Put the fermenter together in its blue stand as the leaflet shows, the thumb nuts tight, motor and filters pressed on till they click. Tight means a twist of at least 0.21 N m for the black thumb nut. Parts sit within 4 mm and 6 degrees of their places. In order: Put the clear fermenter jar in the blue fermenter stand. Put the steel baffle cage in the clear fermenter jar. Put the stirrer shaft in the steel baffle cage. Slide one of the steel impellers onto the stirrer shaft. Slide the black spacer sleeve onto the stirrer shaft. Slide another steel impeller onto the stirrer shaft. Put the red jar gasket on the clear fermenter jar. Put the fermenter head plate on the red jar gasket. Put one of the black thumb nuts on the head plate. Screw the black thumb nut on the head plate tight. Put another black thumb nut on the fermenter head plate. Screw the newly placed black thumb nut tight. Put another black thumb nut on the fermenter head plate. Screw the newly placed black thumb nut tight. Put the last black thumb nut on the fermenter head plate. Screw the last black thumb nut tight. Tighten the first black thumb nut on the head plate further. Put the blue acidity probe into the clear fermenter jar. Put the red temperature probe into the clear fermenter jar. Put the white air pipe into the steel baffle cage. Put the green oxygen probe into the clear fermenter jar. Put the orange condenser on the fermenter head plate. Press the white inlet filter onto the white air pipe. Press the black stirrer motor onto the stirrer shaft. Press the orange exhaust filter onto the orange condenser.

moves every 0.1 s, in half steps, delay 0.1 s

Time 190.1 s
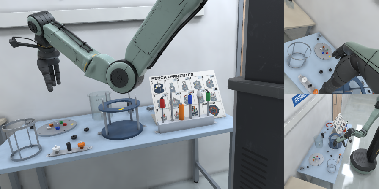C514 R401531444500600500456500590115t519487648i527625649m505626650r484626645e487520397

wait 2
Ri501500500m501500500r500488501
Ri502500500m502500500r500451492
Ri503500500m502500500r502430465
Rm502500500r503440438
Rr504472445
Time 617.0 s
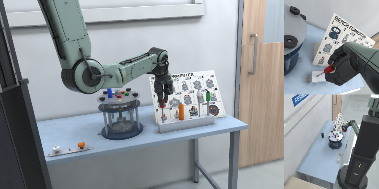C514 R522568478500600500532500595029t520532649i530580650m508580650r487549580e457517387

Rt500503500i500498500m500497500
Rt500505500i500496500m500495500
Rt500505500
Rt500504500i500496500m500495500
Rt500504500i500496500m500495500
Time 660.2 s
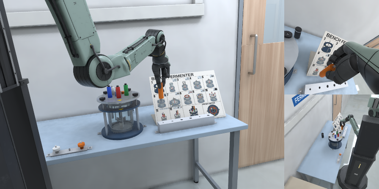C514 R519547490501600500532500595016t519538648i531573650m508573649r487552567e462515396

R421444522
R418446522
R416450521
R414460522
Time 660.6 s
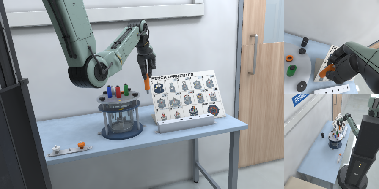C514 R502535495501600500532500595016t519538648i531573650m508573649r487552567e459515397

R410474525
R410486525
R414494522
R427500518
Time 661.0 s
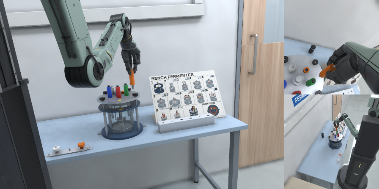C514 R482528500500600500532500595016t519538648i531573650m508573649r487552567e455515399

R448500514
R470500508
R489500503
R498500499
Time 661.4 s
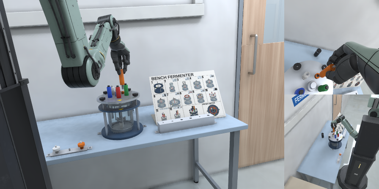C514 R470528503500600500532500595016t519538648i531573650m508573649r487552567e452515400

hold
hold
hold
R500506500503500502500
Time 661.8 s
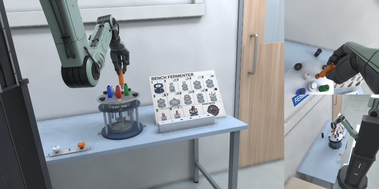C514 R469528503500600500532500595016t519538648i531573650m508573649r487552567e452515400

R501514498508500502500
R501516498
R501516498
R498520499
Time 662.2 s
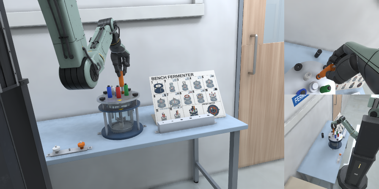C514 R469531503499600503532497595016t519538648i531573650m508573649r487552567e451516396

R500520500
R500510500
R500502500
hold
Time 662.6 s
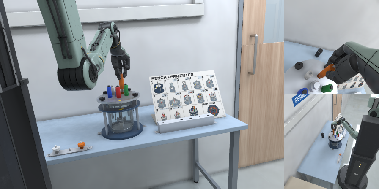C514 R469535503499600503532497595016t519538648i531573650m508573649r487552567e451516395

hold
R500500500
R500506500
R500514500
R500516500
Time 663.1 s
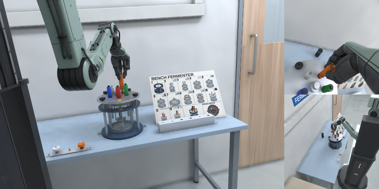C514 R469535503499600503532497595016t519538648i531573650m508573649r487552567e451516394

R500514500
R500508500
Ri497486495m500490496
hold
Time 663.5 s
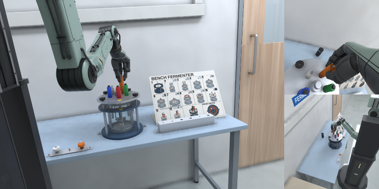C514 R469538503499600503532497595016t519538648i531573650m508573649r487552567e451516393

hold
Rt501512497i499493498m500495498
Rt500501500i501500500m499500500
Rt500499500i500501500m500501500
hold
Rt500500499i499501500m500501500
Rt500499500i500501500
Rt500496500i500505500m500505500r500500501
Rt500493500i500509499m500508499r500498505
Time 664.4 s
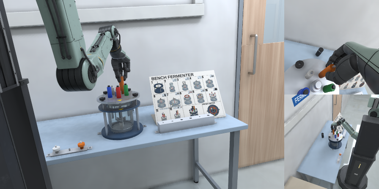C514 R469538503499600503532497595021t519535648i531575650m507575650r487552567e451516393

Rt500495500i500507500m501506500r500498506
Ri500503500r500499506
Rr500499506
Rt500501500r500499506
